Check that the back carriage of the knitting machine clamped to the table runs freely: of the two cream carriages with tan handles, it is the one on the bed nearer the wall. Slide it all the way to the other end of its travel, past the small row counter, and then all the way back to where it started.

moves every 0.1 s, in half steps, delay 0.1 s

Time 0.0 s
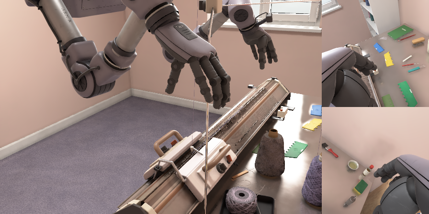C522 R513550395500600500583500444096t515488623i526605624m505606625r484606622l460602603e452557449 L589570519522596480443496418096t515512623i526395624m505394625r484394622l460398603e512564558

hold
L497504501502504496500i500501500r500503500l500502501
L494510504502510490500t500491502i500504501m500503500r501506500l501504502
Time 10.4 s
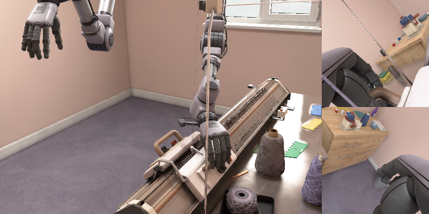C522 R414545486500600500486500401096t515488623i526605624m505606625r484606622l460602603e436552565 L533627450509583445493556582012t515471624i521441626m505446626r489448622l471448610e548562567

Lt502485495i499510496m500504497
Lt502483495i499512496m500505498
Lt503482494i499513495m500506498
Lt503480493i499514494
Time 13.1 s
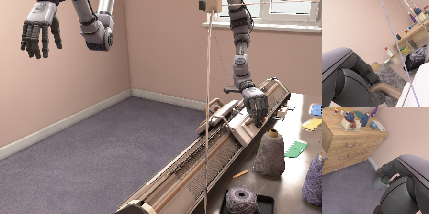C522 R414545485500600500486500401096t515488623i526605624m505606625r484606622l460602603e436552564 L586628529508582444493557582004t518462623i522438628m505448626r489453622l472451610e593552639

L570496609
L570496609
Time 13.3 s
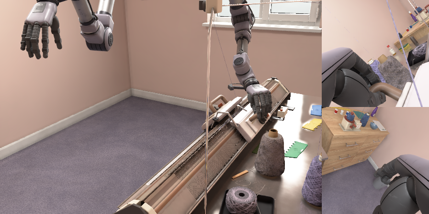C522 R414545485500600500486500401096t515488623i526605624m505606625r484606622l460602603e436552564 L593628539509582444493556582004t518462623i522438628m505448626r489453622l472451610e596547645

L571496612
L571496612
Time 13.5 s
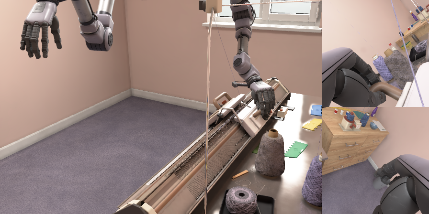C522 R414545485500600500486500401096t515488623i526605624m505606625r484606622l460602603e436552564 L599628549509582444493557582003t519461623i522438628m505448626r489453622l472451610e598542649

L568496608
L565496605
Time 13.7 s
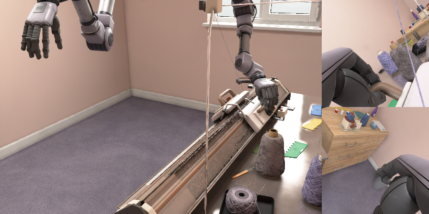C522 R414545486500600500486500401096t515488623i526605624m505606625r484606622l460602603e436552564 L606628559509583444493556582003t518462623i522438628m505449625r489453622l472451610e599537653

L564496602
L561496599
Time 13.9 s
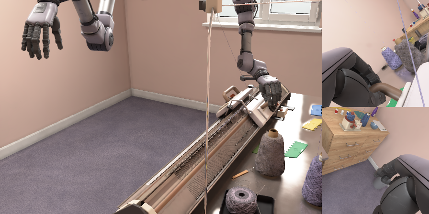C522 R414545486500600500486500401096t515488623i526605624m505606625r484606622l460602603e436552564 L613628569509583444493556582003t518462623i522438628m505449625r489453622l472451610e601533656

L562496597
L563496600
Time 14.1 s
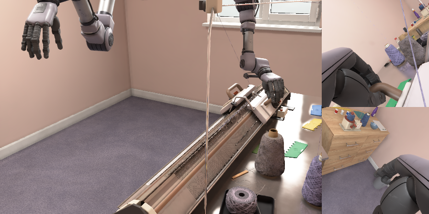C522 R414545486500600500486500401096t515488623i526605624m505606625r484606622l460602603e436552565 L620628578509582444493556582003t518462623i522438628m505449625r489453622l472451610e603530658

L564496602
L564496602
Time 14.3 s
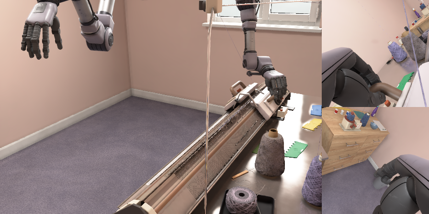C522 R414545486500600500486500401096t515488623i526605624m505606625r484606622l460602603e436552564 L626628588509582444493557582003t518462623i522438628m505449625r489453622l472451610e604528658

L561496599
L557496590
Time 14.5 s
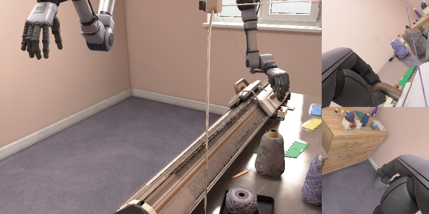C522 R414545486500600500486500401096t515488623i526605624m505606625r484606622l460602603e436552565 L632628598509582444493557582003t518462623i522438628m505449625r489453622l472451610e604527658

L552496582
L540496568
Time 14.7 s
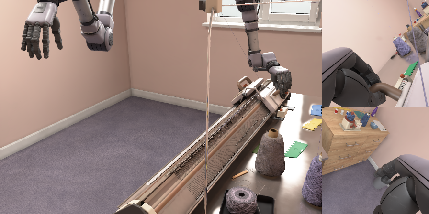C522 R414545486500600500486500401096t515488623i526605624m505606625r484606622l460602603e436552564 L638628606509582444493557582003t518462623i522438628m505449625r489453622l472451610e604529658

L532496556
L525496544
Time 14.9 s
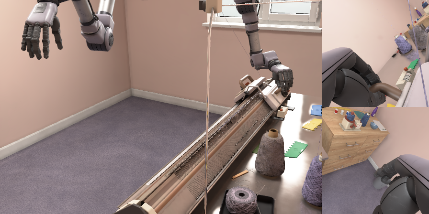C522 R414545486500600500486500401096t515488623i526605624m505606625r484606622l460602603e436552565 L642628611509582444493557582003t518462623i522438628m505449625r489453622l472451610e603531656

L521496537
L517496531
